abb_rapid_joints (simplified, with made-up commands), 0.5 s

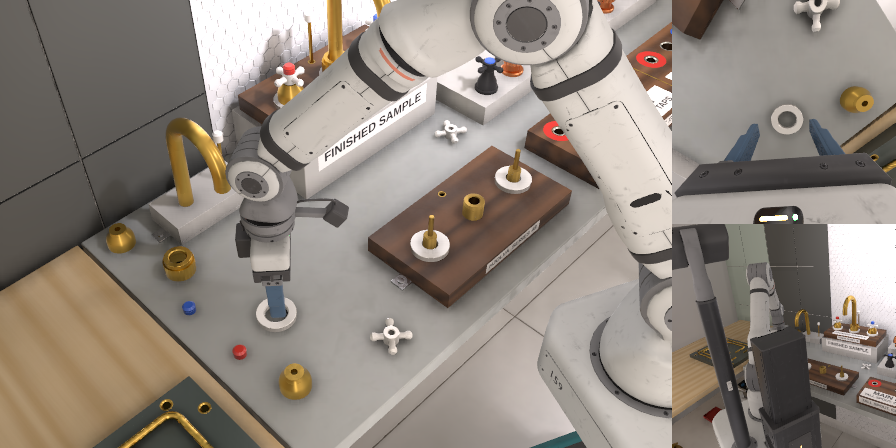R joints 34 29 108 0 43 -16, 479 -280 60, -1 0 -100, 31 95 0, 72. Torso joints 433. Base. Camera 620 414 894, -22 -67 -71, -94 34 -3
MoveAbsJ [33.7,29.4,108.5,-0.1,42.5,-15.8], v10, fine, tool0;
g_MoveTo 71.6;
Set_torso [432.9];
Set_base [0.0,0.0,0.0];

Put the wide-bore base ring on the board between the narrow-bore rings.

MoveAbsJ [32.8,30.4,107.2,0.3,42.6,-15.2], v30, fine, tool0;
Set_base [0.2,0.0,0.0];
